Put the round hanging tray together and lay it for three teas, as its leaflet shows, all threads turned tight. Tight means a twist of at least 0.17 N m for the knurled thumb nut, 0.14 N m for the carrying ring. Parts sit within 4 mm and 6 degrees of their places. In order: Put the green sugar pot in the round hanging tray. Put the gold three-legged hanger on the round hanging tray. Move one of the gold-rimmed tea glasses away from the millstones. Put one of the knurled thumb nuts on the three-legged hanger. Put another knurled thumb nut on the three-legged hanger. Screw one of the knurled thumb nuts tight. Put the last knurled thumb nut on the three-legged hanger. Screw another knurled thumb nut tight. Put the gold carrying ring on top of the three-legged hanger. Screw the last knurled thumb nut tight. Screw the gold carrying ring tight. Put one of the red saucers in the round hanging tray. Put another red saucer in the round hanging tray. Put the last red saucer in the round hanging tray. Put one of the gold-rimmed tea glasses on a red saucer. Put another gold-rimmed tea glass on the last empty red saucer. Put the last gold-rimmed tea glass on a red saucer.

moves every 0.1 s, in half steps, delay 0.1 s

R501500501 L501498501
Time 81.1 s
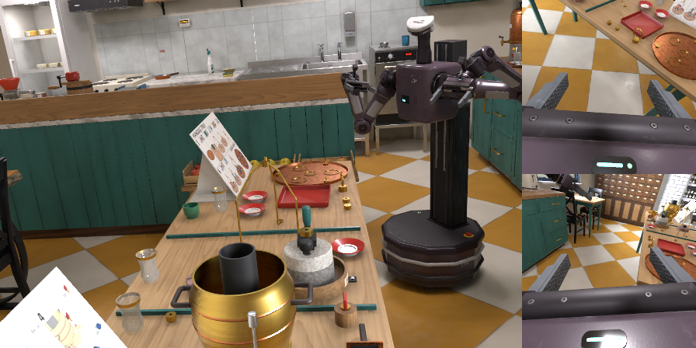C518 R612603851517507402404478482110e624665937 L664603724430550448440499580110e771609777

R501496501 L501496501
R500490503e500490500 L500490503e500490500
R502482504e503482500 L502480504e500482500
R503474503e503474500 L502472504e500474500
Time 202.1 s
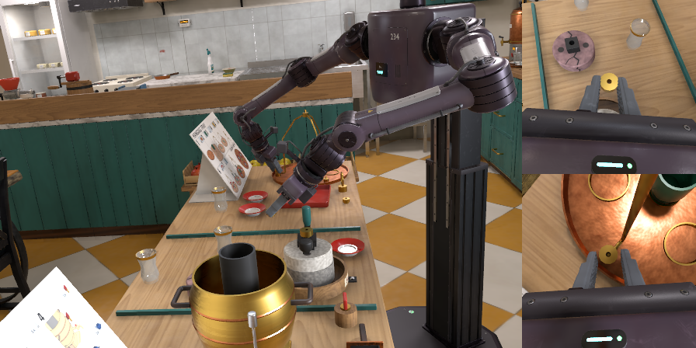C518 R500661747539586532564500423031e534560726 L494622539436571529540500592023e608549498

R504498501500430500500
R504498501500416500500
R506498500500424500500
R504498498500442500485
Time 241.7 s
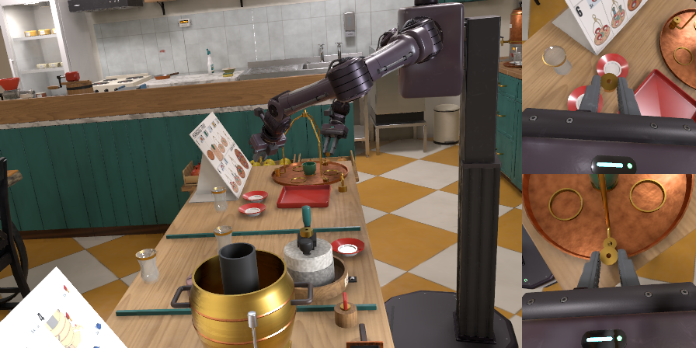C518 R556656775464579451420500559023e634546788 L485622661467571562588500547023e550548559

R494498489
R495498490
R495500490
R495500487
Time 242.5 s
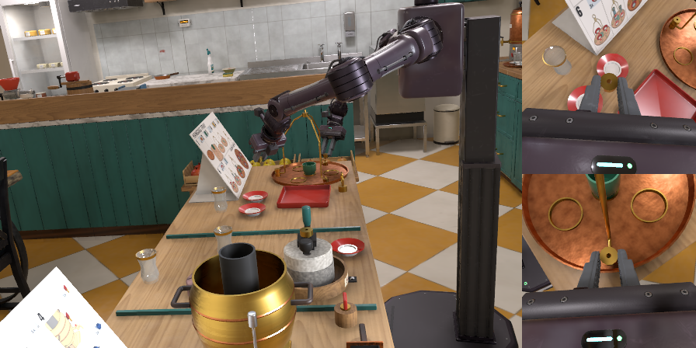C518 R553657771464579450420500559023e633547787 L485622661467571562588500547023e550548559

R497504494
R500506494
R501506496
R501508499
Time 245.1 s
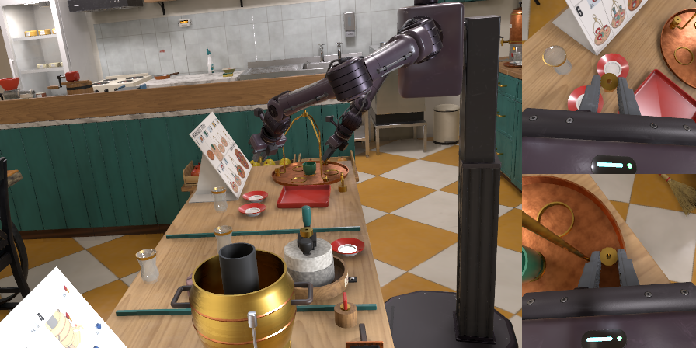C518 R553660771451579537559500580022e636555786 L485622661467571562588500547023e550548559

hold
hold
R499500499500496500500
R499504499500476500500
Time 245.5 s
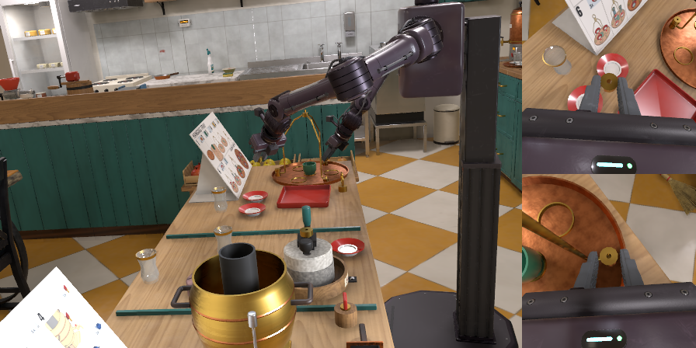C518 R553660771450579536559500581029e636555786 L486622661467571562588500547023e550548559

R501506499500450500500
R504504498501426501500
R503502500501410501500
R501500499500402500500
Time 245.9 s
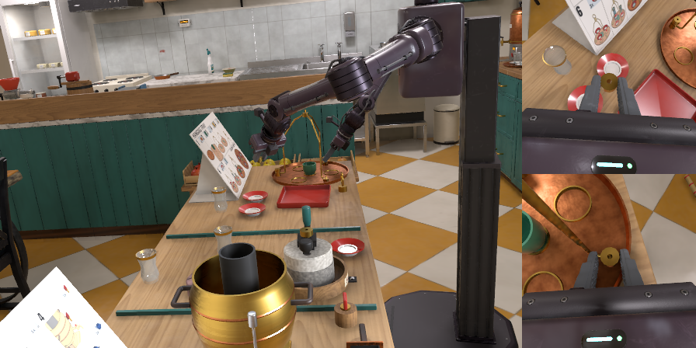C518 R552661770440579513520499598029e640551787 L486622661467571562588500547023e550548559

R503498497500400500500
R503498497500400500500
R503498497499404499500
R503496497499418499500
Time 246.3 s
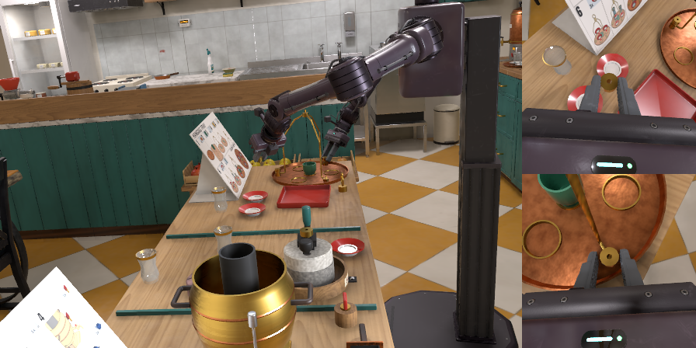C518 R552661770447579469448499585029e641548787 L485622661467571562588500547023e550548559

R501496499499438499487e436506495
R501496499500466500500
R501496499500488500500
hold
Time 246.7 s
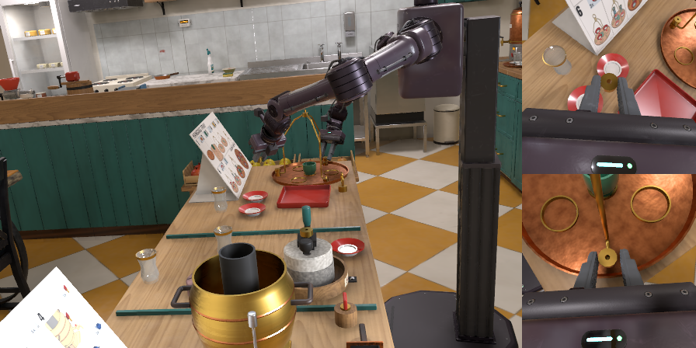C518 R552661770463579451420500560029e630549787 L485622661467571562588500547023e550549558

hold
hold
R501498499500504500500
R501500499500524500500
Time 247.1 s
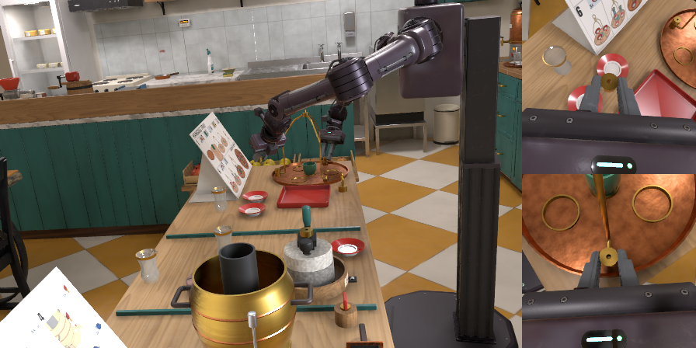C518 R552661770463579450420500560023e630549787 L485622661467571562588500547023e550548558

R501500499500550500492
R501500499500574500500
R503500500500590500500
R501500499500596500500
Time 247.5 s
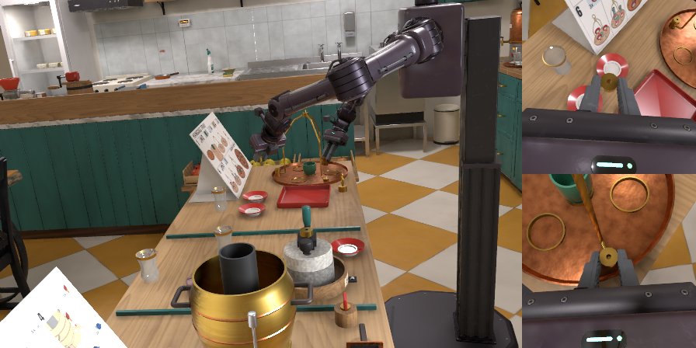C518 R552661770445579471452499588023e639548787 L486622661467571562588500547023e550549559

R501500499499598499500
R501500499499598499500
R503500497497596500500e467528494
R503500497499580501500
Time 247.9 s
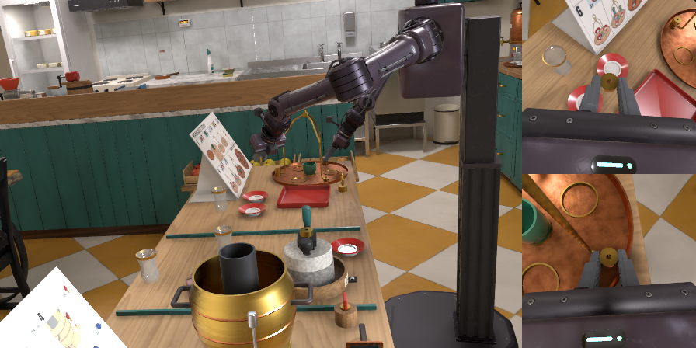C518 R552661771441579516525499597023e642550787 L485622661467571562588500547023e550549559

R503500497499560501510
R500498497499534501507
R500498497499512501500
hold
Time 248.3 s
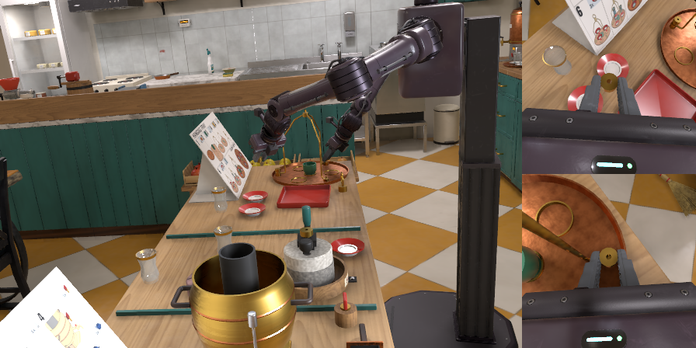C518 R553661771451579537559499581025e636555785 L485622661467571562588500547023e550548559

hold
hold
hold
hold
R503500500500476500500
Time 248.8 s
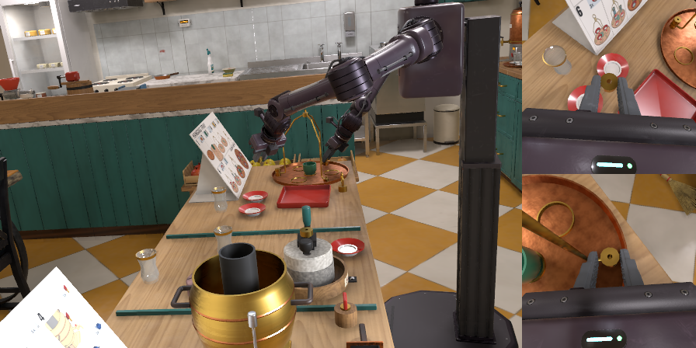C518 R552661771450579537559500581030e636556785 L485622661467571562588500547023e550548559

R503500500499448499500
R501500501500424500500
R501500499500408500500
R503498497500402500500
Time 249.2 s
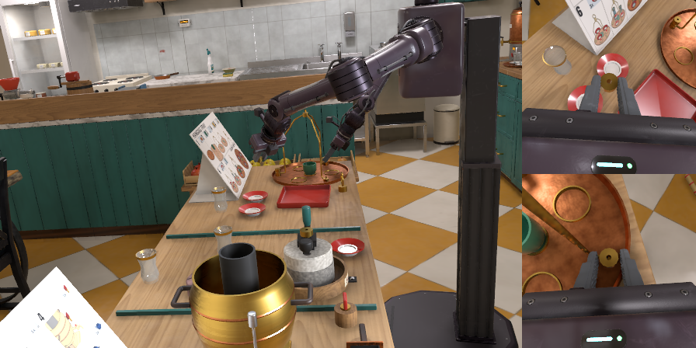C518 R552662771440579512520500598030e640551787 L486622661467571562588500547023e550548559

R503498497500402500500
R503498497500402500500
R503498497499404499500
R503498497497418500500e435506497
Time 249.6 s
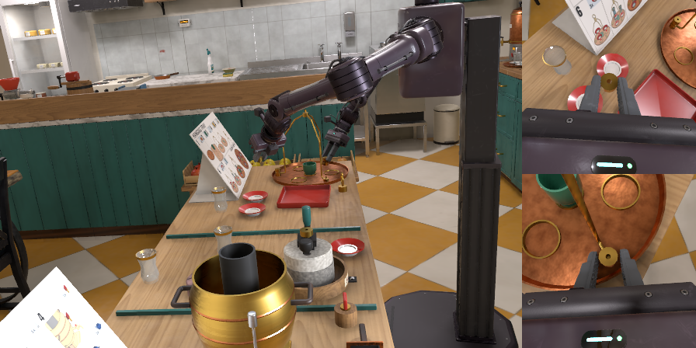C518 R553662771448579469448499586030e641548787 L485622661467571562588500547023e550548559

R503496497497436500487
R501494499500464500500
hold
hold
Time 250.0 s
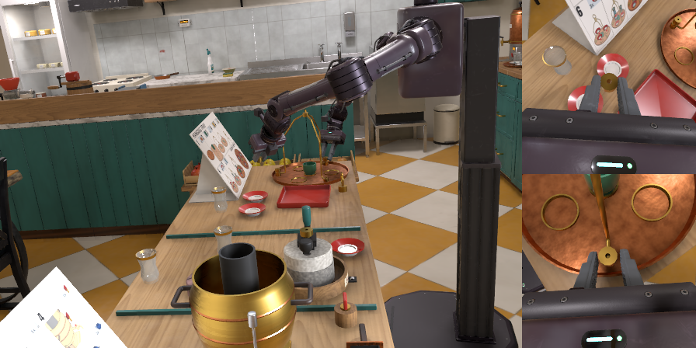C518 R553661771464579450420500559027e630549787 L485622661467571562588500547023e550548559

hold
hold
R500498497500504500500
R500498497500524500490
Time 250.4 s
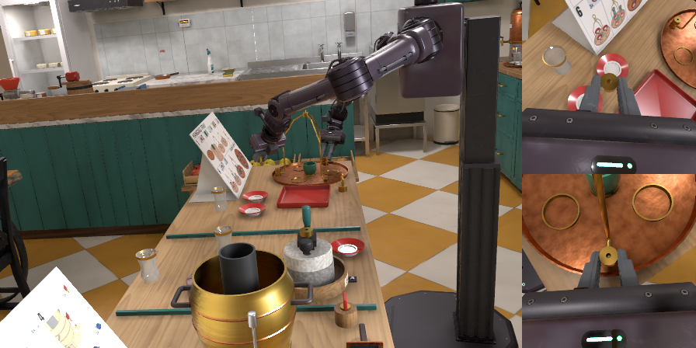C518 R553661770463579450420500560023e630549787 L485622661467571562588500547023e550548558

R500500497500550500500
R501500499500574500500
R501500499501590499500
R500500500501596499500
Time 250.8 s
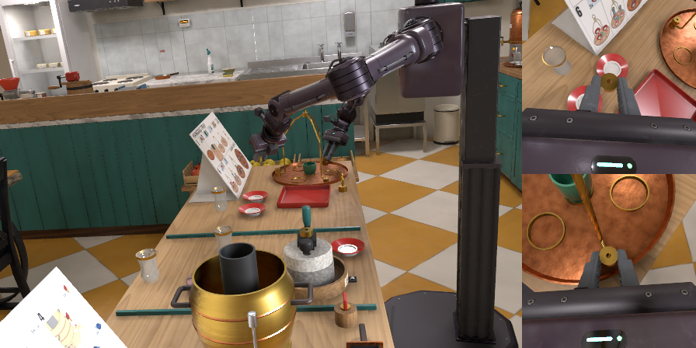C518 R553661771446579471453500588022e639548787 L486622661467571562588500547023e550548559

R500500500500598500500
R500500500500598500500
R501500499500594500500
R501500499500580500500
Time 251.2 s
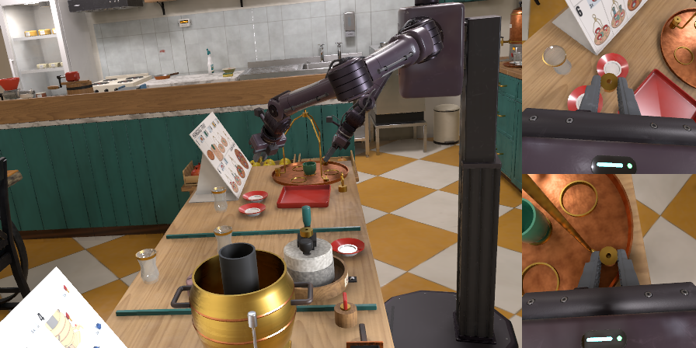C518 R553661771441579516525499597022e642550787 L485622661467571562588500547023e550548559

R501498499499562501510
R500498497499534501507e473518494
hold
hold
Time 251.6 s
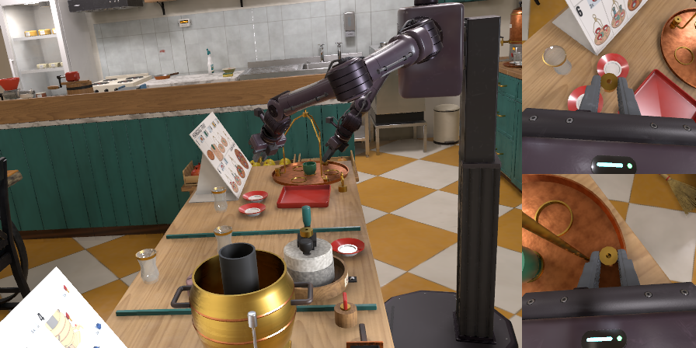C518 R552661771451579537560500580030e636556785 L485622661467571562588500547023e550548559

R503500500500496500500
R503500500500476500500
R503500500500450500500
R501498499500426500500
